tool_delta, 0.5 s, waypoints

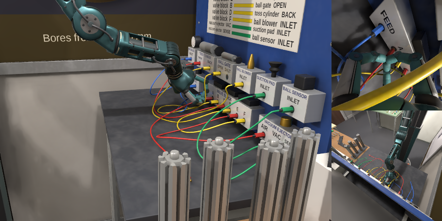R 145 330 1057, 74 65 18, 53 -38 -76, 0, tips 0 -9 137, 5 3 134, -8 5 137. Base. Camera 375, 0 34 94, 100 -1 0

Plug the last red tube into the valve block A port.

R512508511499501500512t500519484i481489481m524486475 B500500500
